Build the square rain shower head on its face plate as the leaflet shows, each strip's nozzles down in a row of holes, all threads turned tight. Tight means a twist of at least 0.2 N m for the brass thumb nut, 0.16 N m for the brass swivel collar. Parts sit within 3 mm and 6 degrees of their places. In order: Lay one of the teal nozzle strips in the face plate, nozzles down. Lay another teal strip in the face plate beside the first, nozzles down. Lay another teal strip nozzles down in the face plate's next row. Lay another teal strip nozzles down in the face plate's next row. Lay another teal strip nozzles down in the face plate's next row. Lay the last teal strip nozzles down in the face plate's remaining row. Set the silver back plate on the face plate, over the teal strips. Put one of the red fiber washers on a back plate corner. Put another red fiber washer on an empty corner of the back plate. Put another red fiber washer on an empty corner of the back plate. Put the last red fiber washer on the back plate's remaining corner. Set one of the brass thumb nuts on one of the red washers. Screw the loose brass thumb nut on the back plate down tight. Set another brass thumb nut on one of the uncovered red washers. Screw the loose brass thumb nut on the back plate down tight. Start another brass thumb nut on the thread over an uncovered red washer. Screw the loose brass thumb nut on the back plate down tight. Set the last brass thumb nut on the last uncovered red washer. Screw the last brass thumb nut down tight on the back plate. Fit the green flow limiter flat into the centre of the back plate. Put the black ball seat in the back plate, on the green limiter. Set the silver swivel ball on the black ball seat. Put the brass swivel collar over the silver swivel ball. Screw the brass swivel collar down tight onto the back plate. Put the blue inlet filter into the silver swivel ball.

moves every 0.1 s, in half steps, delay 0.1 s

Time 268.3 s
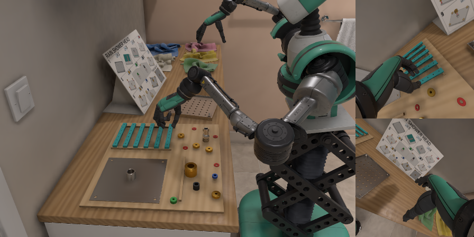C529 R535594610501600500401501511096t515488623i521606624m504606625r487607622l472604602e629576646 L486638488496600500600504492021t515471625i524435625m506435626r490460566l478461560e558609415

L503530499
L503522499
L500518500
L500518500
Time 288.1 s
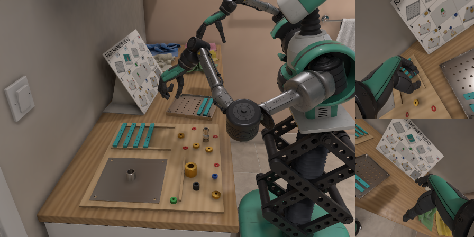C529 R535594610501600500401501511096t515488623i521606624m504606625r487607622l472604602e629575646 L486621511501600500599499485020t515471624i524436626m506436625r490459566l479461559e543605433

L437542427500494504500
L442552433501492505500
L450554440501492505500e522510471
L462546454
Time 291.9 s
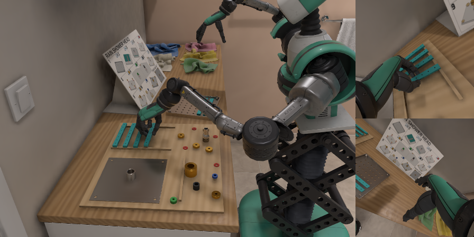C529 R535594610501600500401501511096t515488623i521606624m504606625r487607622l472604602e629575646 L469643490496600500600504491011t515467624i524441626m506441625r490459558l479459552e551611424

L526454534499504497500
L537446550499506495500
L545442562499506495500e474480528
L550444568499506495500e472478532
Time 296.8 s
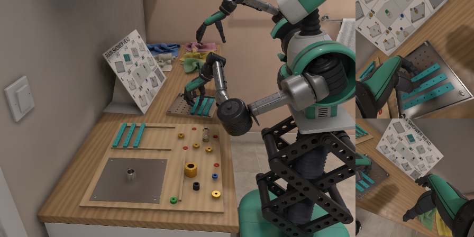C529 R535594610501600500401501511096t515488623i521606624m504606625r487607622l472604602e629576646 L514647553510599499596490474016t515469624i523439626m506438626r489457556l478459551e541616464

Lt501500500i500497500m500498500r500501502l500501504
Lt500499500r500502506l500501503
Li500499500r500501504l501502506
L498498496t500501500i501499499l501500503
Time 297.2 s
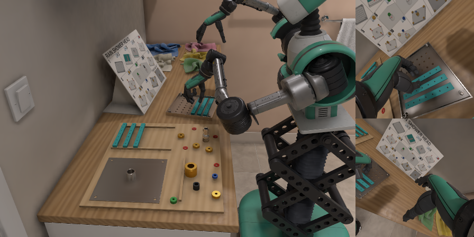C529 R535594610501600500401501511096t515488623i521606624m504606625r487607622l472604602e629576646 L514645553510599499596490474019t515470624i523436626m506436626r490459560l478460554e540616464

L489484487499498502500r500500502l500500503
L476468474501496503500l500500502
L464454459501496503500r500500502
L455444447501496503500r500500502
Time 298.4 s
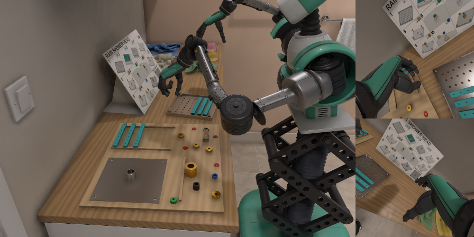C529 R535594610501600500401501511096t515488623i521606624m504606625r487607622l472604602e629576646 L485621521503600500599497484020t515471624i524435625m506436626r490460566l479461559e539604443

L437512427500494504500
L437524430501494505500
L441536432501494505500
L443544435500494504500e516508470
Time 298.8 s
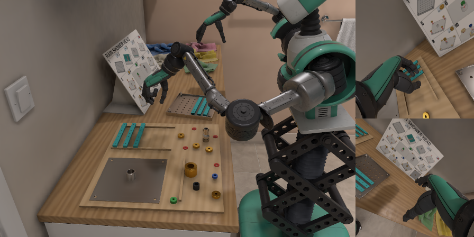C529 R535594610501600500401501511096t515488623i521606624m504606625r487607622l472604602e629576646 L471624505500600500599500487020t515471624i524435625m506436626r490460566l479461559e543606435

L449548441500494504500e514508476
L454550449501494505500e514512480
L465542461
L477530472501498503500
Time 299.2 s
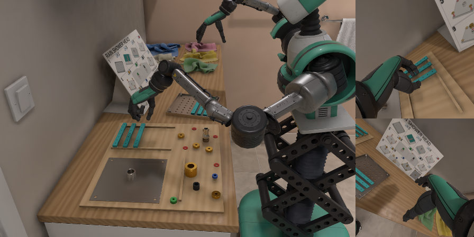C529 R535594610501600500401501511096t515488623i521606624m504606625r487607622l472604602e629576646 L460635492497600500600503492020t515471624i524435625m506436626r490460566l479461559e545608431

L489514487
L498504496
hold
hold
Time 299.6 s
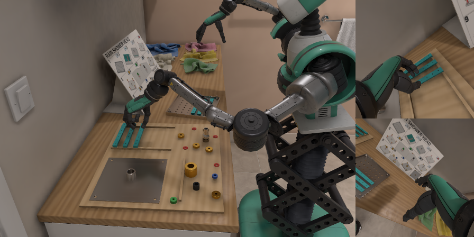C529 R535594610501600500401501511096t515488623i521606624m504606625r487607622l472604602e629576646 L458638490496600500600504492020t515471624i524435625m506436626r490460566l479461559e546608431

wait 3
L502516501
L504530500
L504532500
L502522501
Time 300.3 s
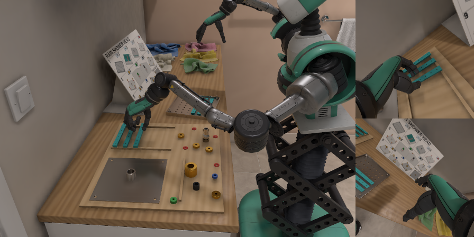C529 R535594610501600500401501511096t515488623i521606624m504606625r487607622l472604602e629576646 L459642490496600500600504492020t515471624i524435625m506436626r490460566l479461559e547610430

L502520501
L500516500
L500510500
hold
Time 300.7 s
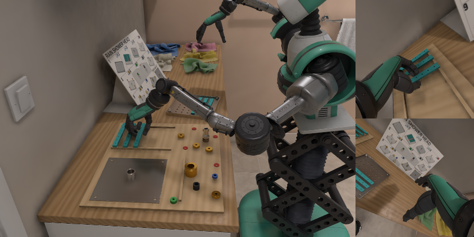C529 R535594610501600500401501511096t515488623i521606624m504606625r487607622l472604602e629576646 L459646490496600500600504492020t515471624i524435625m506436626r490460566l479461559e548612430

hold
Lt500497500i500502500m500504499
Lt500495500i500504500m500506499
Lt500495500i500504500
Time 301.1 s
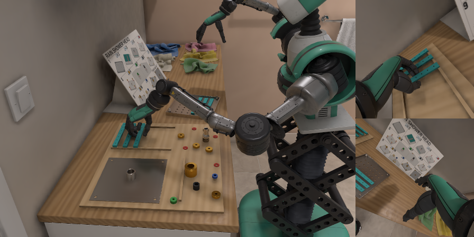C529 R535594610501600500401501511096t515488623i521606624m504606625r487607622l472604602e629576646 L459646490496600500600504492018t515470624i524436625m506438625r490460566l479461559e548612430

Lt500495500i500504500m500505500
Lt500501500i500504500m500499500
Lt500498499i500501500m500501499
Lt500492497i499502499m500503498
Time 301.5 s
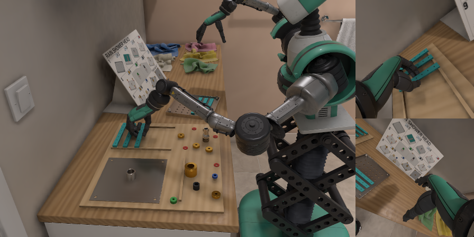C529 R535594610501600500401501511096t515488623i521606624m504606625r487607622l472604602e629576646 L459646490496600500600504492013t515468625i524440626m506440626r490460566l479461559e548612430

Lt501486496i499503499m500506498r500500497l500500498
Lt501484495i499506498m500508497
Lr500500497l501500497
Li499507498r500500497
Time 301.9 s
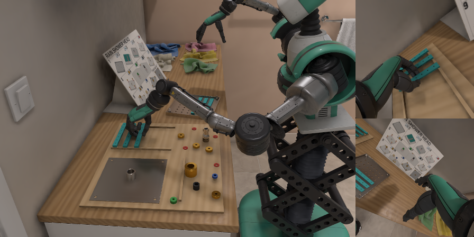C529 R535594610501600500401501511096t515488623i521606624m504606625r487607622l472604602e629576646 L459646490496600500600504492011t515466624i524440625m507440625r490460563l479460557e548612430

Ll501499498
Lr500500497l500500498
L500496500
L502484501r500499497l500500498
L506470506
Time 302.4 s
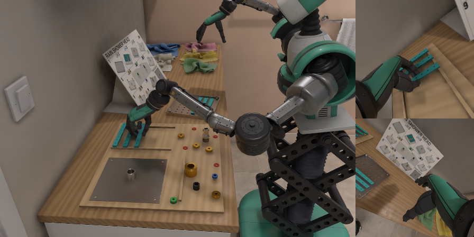C529 R535594610501600500401501511096t515488623i521606624m504606625r487607622l472604602e629576646 L459646490496600500600504492011t515466624i524440625m507440625r490460560l479460554e547611430

L517460522499502497500r500499498l500499498
L528452538499504497500
L541446553499506497500t502486496r500499498l500499498
L549442562499506495500
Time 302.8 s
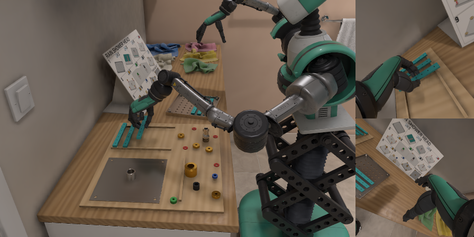C529 R535594610501600500401501511096t515488623i521606624m504606625r487607622l472604602e629576646 L463637496497600500599503490011t515466624i524440625m507440625r490459557l478459552e545609433

L555444568499506495500e478478529
L556450573499508495500r500498499
L560462576499508495500
L562474579499506495500
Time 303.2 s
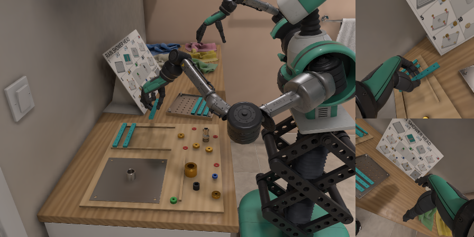C529 R535594610501600500401501511096t515488623i521606624m504606625r487607622l472604602e629576646 L475625511501600499599499485011t516466624i524440625m507441625r490457556l478459551e541605440

L564490580499506495500
L564504580499508495500
L562518579500508496500
L560530578500506496500e494510548
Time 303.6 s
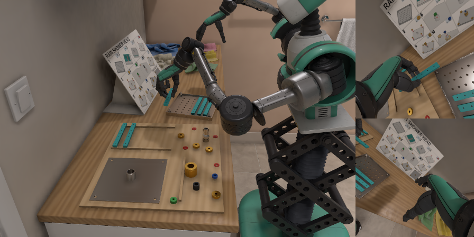C529 R535594610501600500401501511096t515488623i521606624m504606625r487607622l472604602e629576646 L489624529504600498598496480011t516466624i524440625m507441625r490457556l478459551e538607451

L558542574499506495500
L556550571499508495500
L551556566500508496500
L545556557500506496500
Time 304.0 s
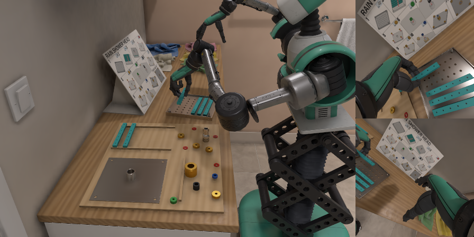C529 R535594610501600500401501511096t515488623i521606624m504606625r487607622l472604602e629576646 L502634545508600497596492475011t516466624i524440625m507441625r490457556l478459551e538611461

L534546544500504496500
L524532531
L512518514500502500500
hold
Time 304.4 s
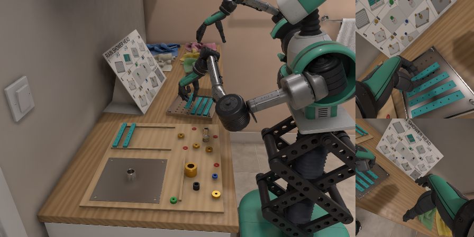C529 R535594610501600500401501511096t515488623i521606624m504606625r487607622l472604602e629576646 L508643554510599497596490473011t516466624i524440625m507441625r490457556l478459551e540614467

hold
hold
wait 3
L500500500
L500504500500502500500
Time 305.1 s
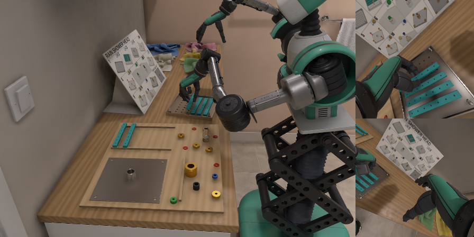C529 R535594610501600500401501511096t515488623i521606624m504606625r487607622l472604602e629576646 L508644554510600497595490472011t516466624i524440625m507441625r490457556l478459551e540614467

L498506499
L498506499501502498500
L497506501501504498500
L497508501
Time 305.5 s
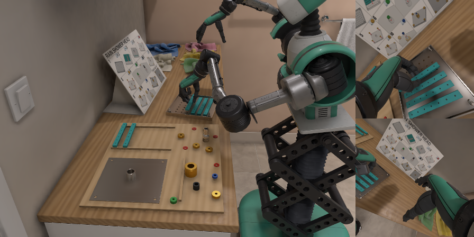C529 R535594610501600500401501511096t515488623i521606624m504606625r487607622l472604602e629576646 L508645554510599497595489470011t516466624i524440625m507441625r490457556l478459551e540615466

L500508500502502501500
L500508500
L500508500
L500510500
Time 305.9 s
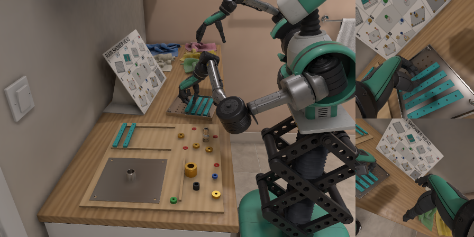C529 R535594610501600500401501511096t515488623i521606624m504606625r487607622l472604602e629576646 L508647554510599498595490469011t516466624i524440625m507441625r490457556l478459551e541616465

L500508500
L500504500
L500502500
hold
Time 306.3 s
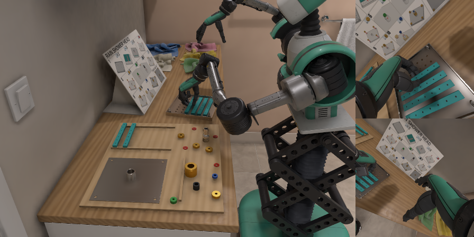C529 R535594610501600500401501511096t515488623i521606624m504606625r487607622l472604602e629576646 L508648554510600498595490469011t516466624i524440625m507441625r490457556l478459551e541616465

hold
Lt500493498i499503499m499504498
Lt500499500i500501500m500501500
L500500500t500501500i500499500m500499500
L500498500t500502500i500498500m500498500
L500488500t500503500i500497500m500498500
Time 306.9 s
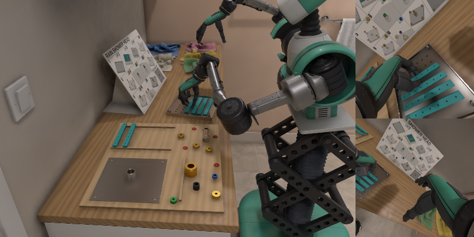C529 R535594610501600500401501511096t515488623i521606624m504606625r487607622l472604602e629576646 L508648554510599498595490469013t516467624i524439626m507439626r490457556l478459551e541616465

L500476500t500503500m500498500
L500480500t500502500i500498500
Li500499500m500498500r500502504l500500503
Ll500501503
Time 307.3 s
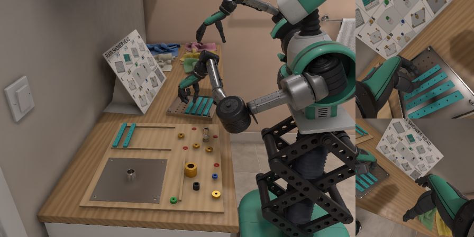C529 R535594610501600500401501511096t515488623i521606624m504606625r487607622l472604602e629576646 L507645554510600498595490469019t515470624i524436626m507437626r490457556l478459551e540615466

Lr500502507l501502506
L499496497r500501504l500501504
L489482487499498502500r500500504l500500503e495486490
L474468473499496502500r500500502l500500502e491478480
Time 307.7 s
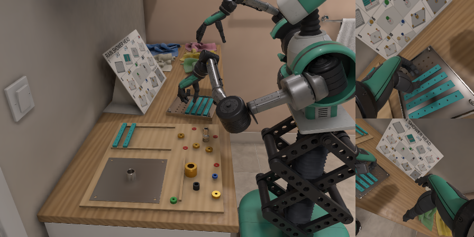C529 R535594610501600500401501511096t515488623i521606624m504606625r487607622l472604602e629576646 L507644554510600498595490469019t515470624i524436626m507436626r490459563l478460557e540614465

L460452457501494503500r500500502
L450444447501494503500r500500502
L446442442500494504500l501500501
L444444438500492504500r500501501
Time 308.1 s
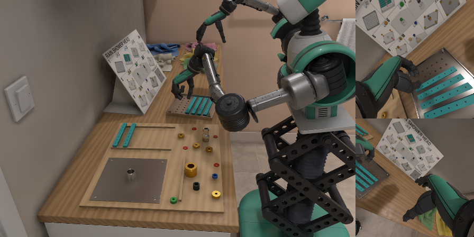C529 R535594610501600500401501511096t515488623i521606624m504606625r487607622l472604602e629576646 L498634544507600498596492473019t515470624i524436626m507436626r490459565l478461558e538609458

L441450434500492504500
L440456433501494503500
L436464431502494504500
L434472428501492505500e502480462
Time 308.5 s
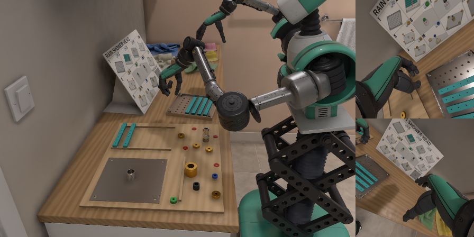C529 R535594610501600500401501511096t515488623i521606624m504606625r487607622l472604602e629576646 L485623530505600499597495478019t515470624i524436626m507436626r490460566l479461559e538604450

L434484428500492504500e504484463
L434496428500492504500e506490466
L433510429501492505500
L433522429501494505500
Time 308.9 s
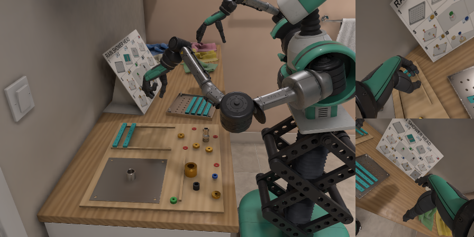C529 R535594610501600500401501511096t515488623i521606624m504606625r487607622l472604602e629576646 L472621516502600499599498483019t515470624i524436626m507436626r490460566l479461559e538602444

L437534430500494504500
L440542433500492504500
L444550441501492505500
L450552447501494505500
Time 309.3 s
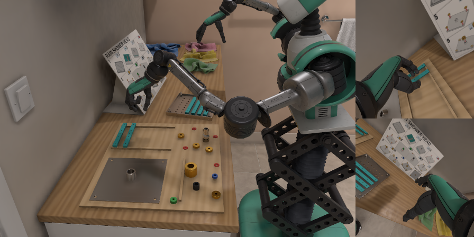C529 R535594610501600500401501511096t515488623i521606624m504606625r487607622l472604602e629576646 L457629499499600500599501489019t515470624i524436626m507436626r490460566l479461559e541605439

L464542459500494504500
L477528472
L489516487501498503500
hold
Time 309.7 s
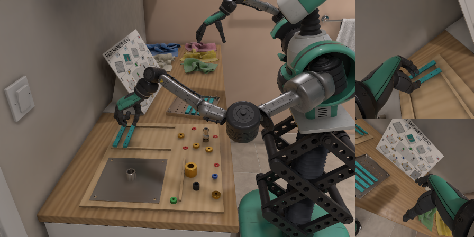C529 R535594610501600500401501511096t515488623i521606624m504606625r487607622l472604602e629576646 L450637491497600500600503492019t515470624i524436626m507436626r490460566l479461559e542606438

hold
hold
hold
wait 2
L502516501
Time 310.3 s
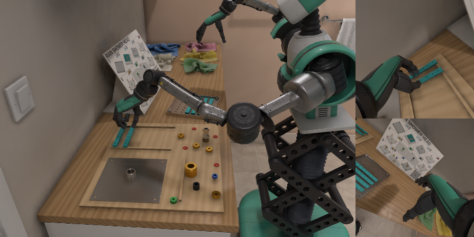C529 R535594610501600500401501511096t515488623i521606624m504606625r487607622l472604602e629576646 L449637491496600500600504492019t515470624i524436626m507436626r490460566l479461559e542607438

L504532500
L504532500
L503524499500502500500
L500520500
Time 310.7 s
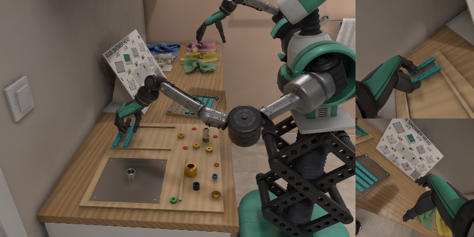C529 R535594610501600500401501511096t515488623i521606624m504606625r487607622l472604602e629576646 L450644491496600500600504492019t515470624i524436626m507436626r490460566l479461559e543610437

L500518500e501500498
L502510501
hold
hold
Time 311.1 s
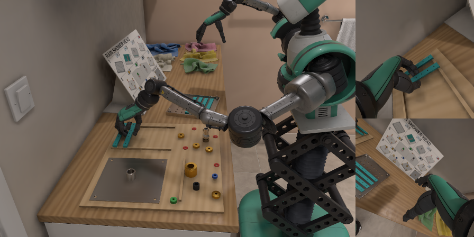C529 R535594610501600500401501511096t515488623i521606624m504606625r487607622l472604602e629575646 L450646491496600500600504492020t515470624i524436626m507436626r490460566l479461559e544610437

Lt500497500i500504500m500504500
Lt500495500i500506500m500506500
Li500506500m500506500
Lt499500500m500506500
Lt500494498i499503498m499502498
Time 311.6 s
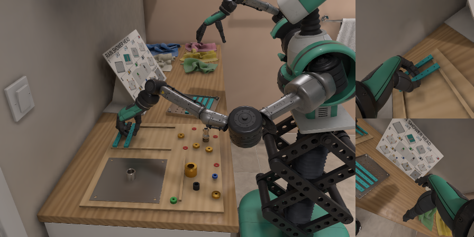C529 R535594610501600500401501511096t515488623i521606624m504606625r487607622l472604602e629575646 L450646491496600500600504492013t515468625i524440626m507440626r490460566l479461559e544610437

Lt501488496i499505498m499504497r500500498l500500498
Lt502482495i499506498m499505497r500500497
L500500500t501485495m500506497l501500497
Lm500507497r500500497
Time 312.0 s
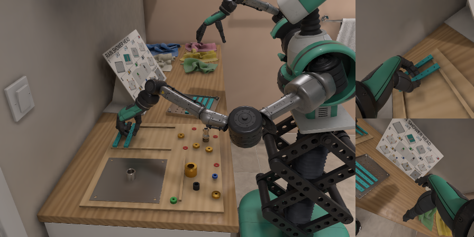C529 R535594610501600500401501511096t515488623i521606624m504606625r487607622l472604602e629575646 L450646491496600500600504492011t515467624i524440626m506440625r490460564l479461557e544610437

Li498508497r500500497l501500498
Ll500500498
L500498500r500500497l500500498
L502484501
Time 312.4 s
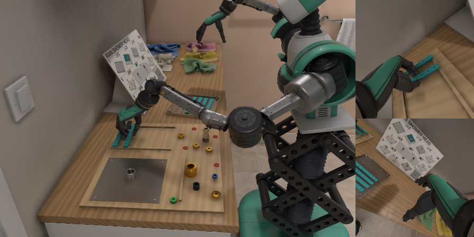C529 R535594610501600500401501511096t515488623i521606624m504606625r487607622l472604602e629575646 L450646491496600500600504492011t515467624i524441625m507441625r491460561l479460555e544610437

L508470507t502486496i499507498r500499497l500499498
L518458520499502497500
L531452537499504497500
L542444554499506497500r499499499l500499499
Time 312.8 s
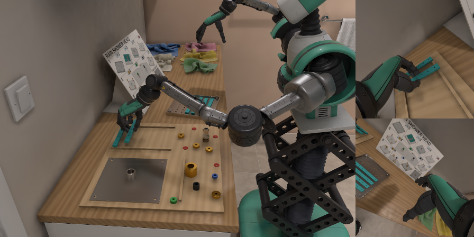C529 R535594610501600500401501511096t515488623i521606624m504606625r487607622l472604602e629575646 L453639494497600500600503491011t515467624i524441626m507441625r491460558l479459552e543608437

L552442564499506495500
L557444572499506495500
L561452574499506495500r500499499l500499499
L563462578499508495500e485484533
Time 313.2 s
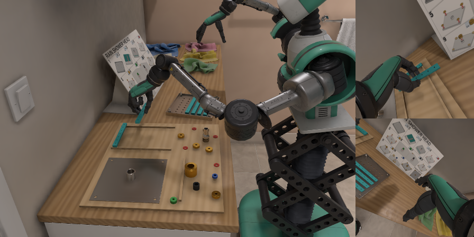C529 R535594610501600500401501511096t515488623i521606624m504606625r487607622l472604602e629575646 L464628508500600500599500486011t515467624i524441626m507441625r490459557l478459552e540605443

L565474579499508495500e486486536
L566488580499506495500
L567504582499506495500
L564518580499506495500
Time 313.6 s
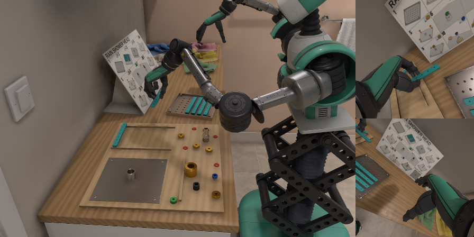C529 R535594610501600500401501511096t515488623i521606624m504606625r487607622l472604602e629576646 L478623526503600499598497481011t515467624i524441626m507441625r490458556l478458551e537604452

L563530578499508495500
L561542574501508494500
L558550570500506496500
L555556568500506496500e506520541
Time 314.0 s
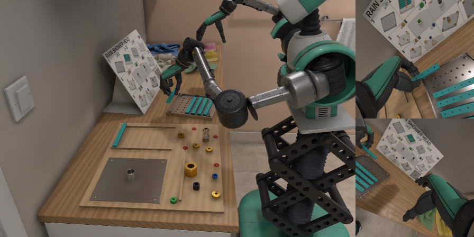C529 R535594610501600500401501511096t515488623i521606624m504606625r487607622l472604602e629576646 L492631543507600498597493476011t515467624i524441626m507441625r490458556l478458551e538609462

L550558560500506496500
L538546546499506497500
L526532530499504497500
L512516514
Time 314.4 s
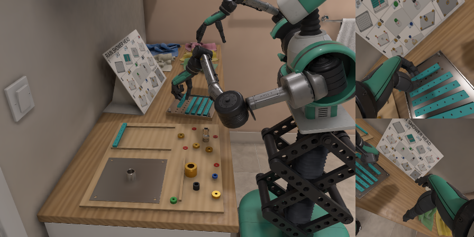C529 R535594610501600500401501511096t515488623i521606624m504606625r487607622l472604602e629576646 L501642555509600497596490472011t515467624i524441626m507441625r490458556l478458551e539612468

hold
L500500500
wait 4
L498502499
L497504501
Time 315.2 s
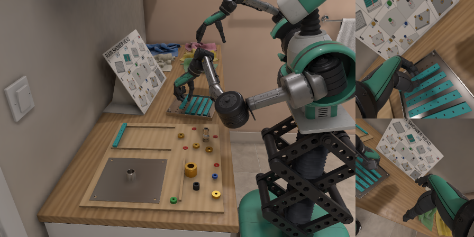C529 R535594610501600500401501511096t515488623i521606624m504606625r487607622l472604602e629576646 L502644556510599497595490472011t515467624i524441626m507441625r490458556l478458551e539613469

L497508501503498499500
L499510502
L497510501
L499508502
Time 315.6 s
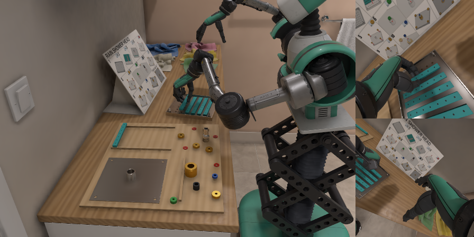C529 R535594610501600500401501511096t515488623i521606624m504606625r487607622l472604602e629576646 L502645556510599498596490473011t515467624i524441626m507441625r490458556l478458551e540614469

L500508500
L500510500
L500508500
L500504500
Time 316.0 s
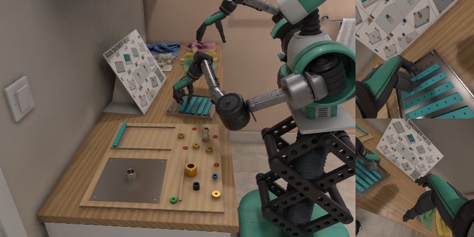C529 R535594610501600500401501511096t515488623i521606624m504606625r487607622l472604602e629576646 L501648556510599498596490473011t515467624i524441626m507441625r490458556l478458551e540615469

L500502500
hold
hold
Lt501493498i499504499m500503499
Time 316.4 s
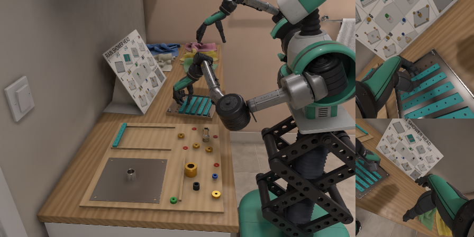C529 R535594610501600500401501511096t515488623i521606624m504606625r487607622l472604602e629576646 L501648556510599498596490473011t515467624i524441626m507441625r490458556l478458551e540615469

Lt500501500i500501500m500501500
L500500500i500499500m500499500
L500498500t500501500i500498500m500498500
L500486500t500502500i500497500m500497500
